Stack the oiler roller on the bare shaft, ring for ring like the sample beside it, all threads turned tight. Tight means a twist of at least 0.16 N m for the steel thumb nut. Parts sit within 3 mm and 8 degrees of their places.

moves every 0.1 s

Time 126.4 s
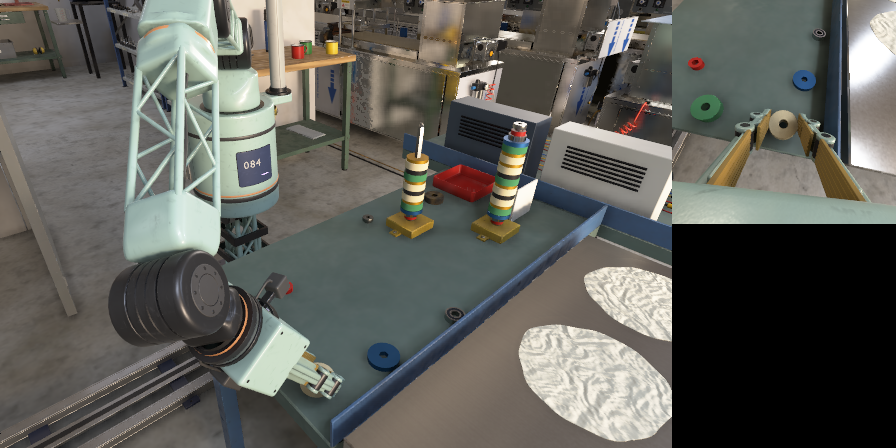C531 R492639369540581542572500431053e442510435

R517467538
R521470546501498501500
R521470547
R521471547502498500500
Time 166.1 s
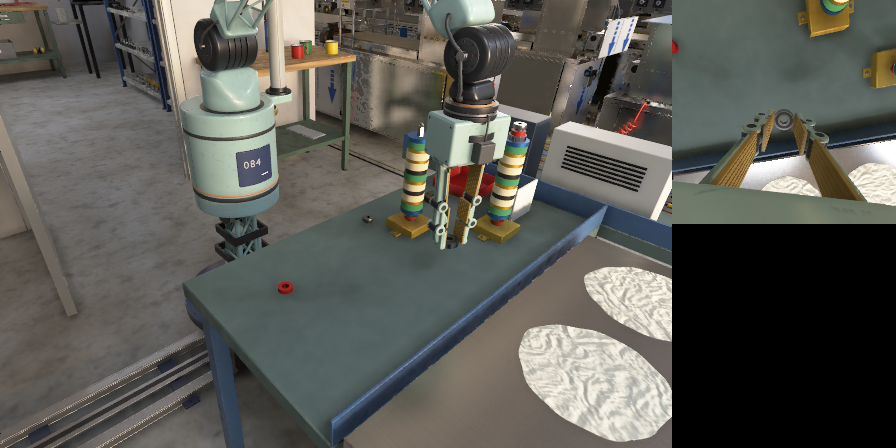C531 R556614437501600498593500536038e500448498

R495462541502513501500
R495463540502513501500
R495463540502513501500
R495463540503513501500
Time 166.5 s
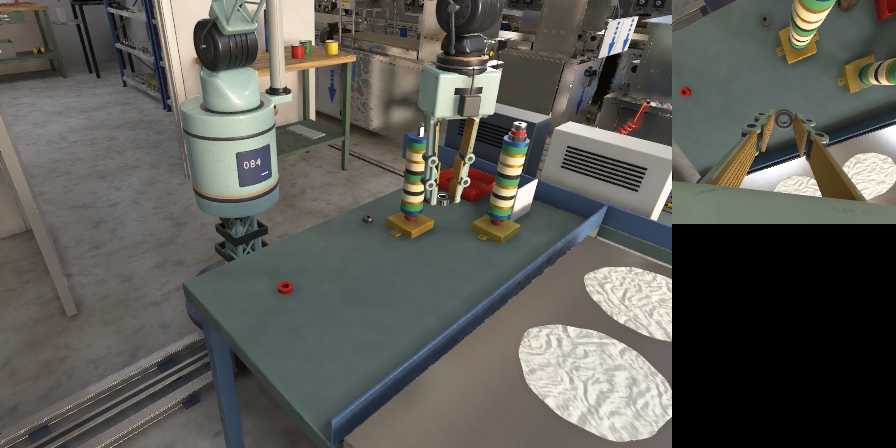C531 R554599453501600498598499518038e494433512

R495462541502513501500
R495462541502513501500
R495462541502513501500
R495462541503513501500
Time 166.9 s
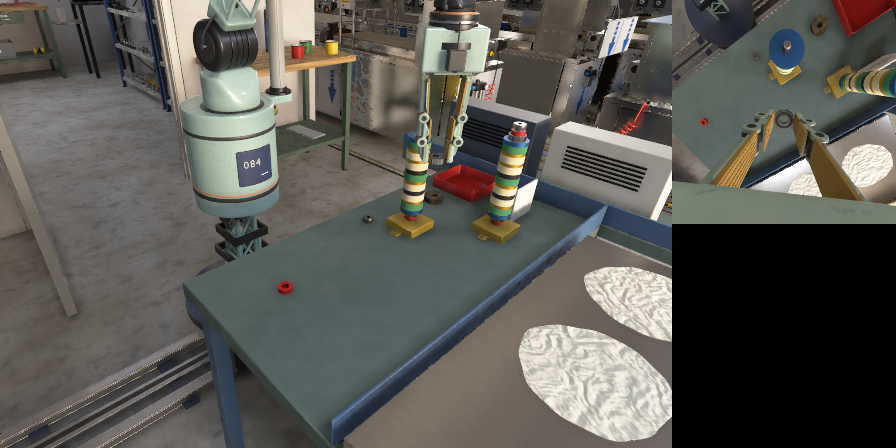C531 R552584470501600498600499499038e487421528

R496463540502513501500
R495467540502512501500
R496472539502511501500
R496484537502507501500
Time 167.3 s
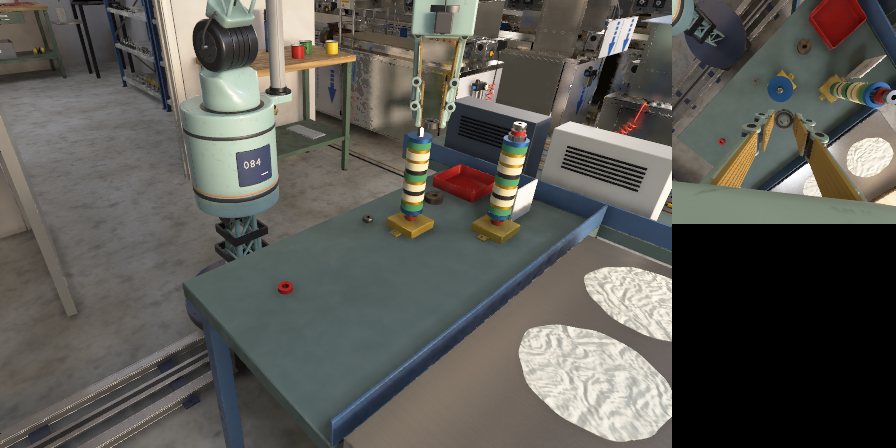C531 R550571486501600498598499483038e479411542

R496494533502504501500
R497503528502502501500
R497506523
R499506514
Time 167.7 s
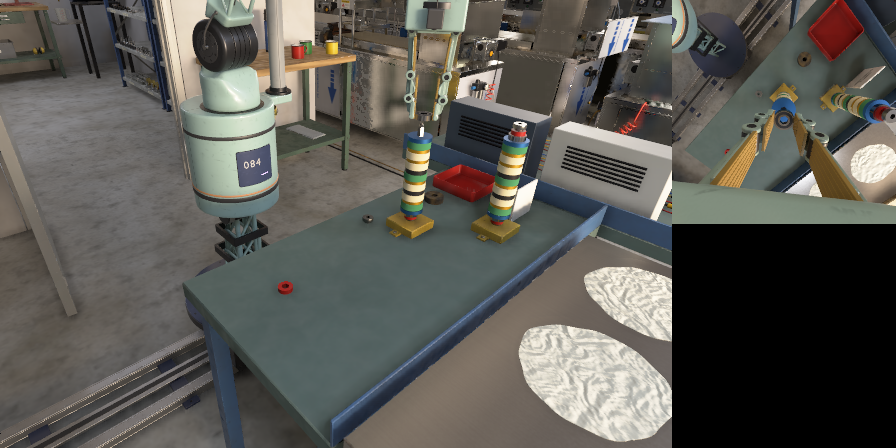C531 R549572497500600499598500480038e477408548

R500503506
hold
hold
hold
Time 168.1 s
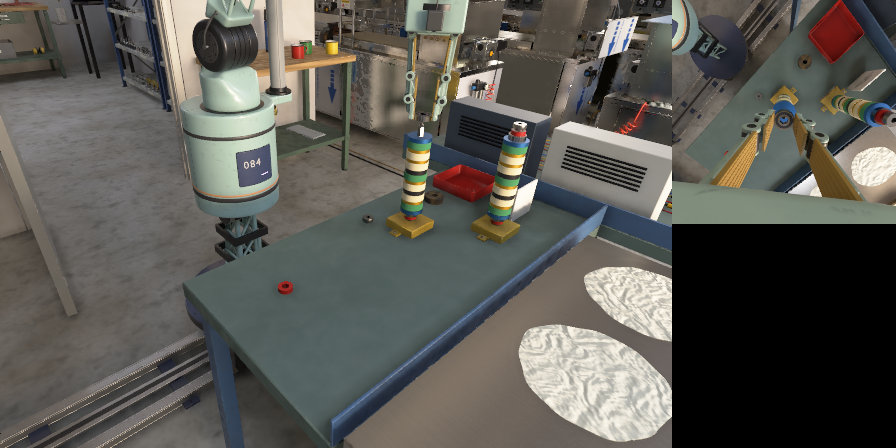C531 R549572498500600500598500480038e477409548

R499504500
R499509500
R500512500
R500511500
